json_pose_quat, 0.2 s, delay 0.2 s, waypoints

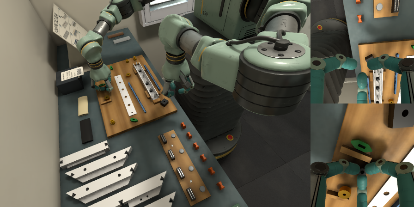R 599 -105 785, 1 0 -100, -99 11 -1, 11, tips 0 -14 132, 12 7 133, -11 6 132. L 349 170 905, 0 0 -100, 91 42 0, 21, tips 0 18 132, 16 -9 132, -16 -9 133. Base. Camera 550 561 1368, -18 -62 -77, -92 38 -8
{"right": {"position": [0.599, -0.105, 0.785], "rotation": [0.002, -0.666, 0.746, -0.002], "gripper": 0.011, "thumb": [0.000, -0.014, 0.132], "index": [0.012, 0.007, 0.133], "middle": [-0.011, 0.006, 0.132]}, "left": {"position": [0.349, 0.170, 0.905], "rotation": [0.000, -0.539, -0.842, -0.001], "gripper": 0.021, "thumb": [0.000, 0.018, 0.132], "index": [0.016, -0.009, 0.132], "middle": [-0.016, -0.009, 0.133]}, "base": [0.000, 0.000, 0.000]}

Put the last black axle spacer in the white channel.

{"right": {"position": [0.536, -0.104, 0.814], "rotation": [0.002, -0.780, 0.626, -0.002], "gripper": 0.000, "thumb": [0.000, -0.012, 0.131], "index": [0.009, 0.005, 0.131], "middle": [-0.010, 0.005, 0.131]}, "left": {"position": [0.348, 0.170, 0.905], "gripper": 0.020, "index": [0.015, -0.008, 0.132], "middle": [-0.016, -0.009, 0.132]}}
